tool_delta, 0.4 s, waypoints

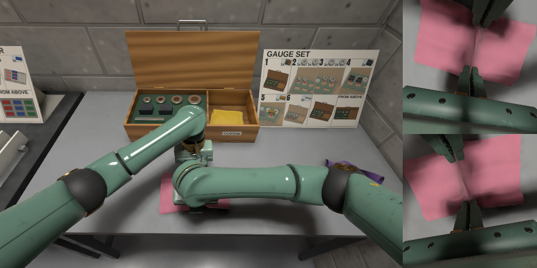R -15 565 217, -1 98 21, 100 0 4, 4. L -22 565 308, 1 98 -20, -100 0 -6, 4. Base. Head 0 50. Camera 602, 0 77 64, 100 0 0

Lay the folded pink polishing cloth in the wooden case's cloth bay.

R529509374504500483501 L527503376503501483501 B500500500
